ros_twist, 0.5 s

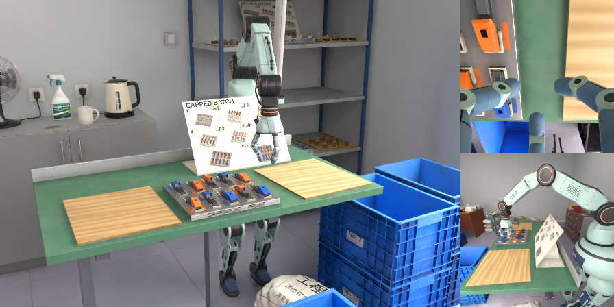R 606 -208 116, 7 -3 -100, 50 87 1, 41, tips 0 -29 146, 25 14 146, -25 14 146. Base. Camera 1960 -977 603, -87 40 -29, 42 91 -1

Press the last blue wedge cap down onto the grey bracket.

twist: {linear: {x: -0.130, y: 0.130, z: 0.094}, angular: {x: 0.04, y: 0.08, z: 0.00}}
gripper: {position: 0.041}
thumb: {thumb_x: 0.000, thumb_y: 0.000, thumb_z: 0.000}
index: {index_x: 0.000, index_y: 0.000, index_z: 0.000}
middle: {middle_x: 0.000, middle_y: 0.000, middle_z: 0.000}
cmd_vel: {linear: {x: 0.000, y: 0.000}, angular: {z: 0.000}}
